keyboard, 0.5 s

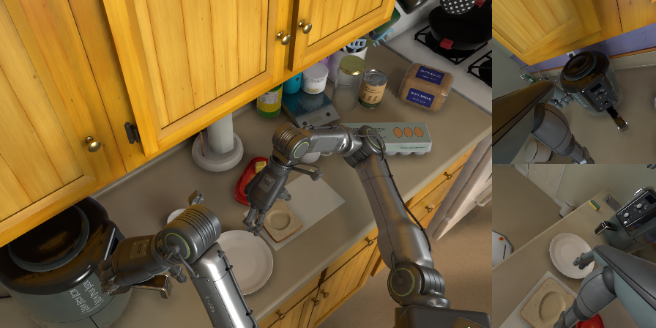R 69 1140 696, 11 99 11, -71 16 -69, 114, tips 18 -13 147, 28 124 149, 8 125 149, -12 48 79, -25 46 71. L -199 890 402, 0 100 0, 99 0 -10, 114, tips 18 13 147, 25 -124 148, 5 -124 149, -15 -125 145, -33 -123 122. Camera 2151, 0 80 61, 100 0 0

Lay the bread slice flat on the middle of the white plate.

R> f21 x30 thumb 0 16 1 index 0 -19 0 middle 0 -17 0
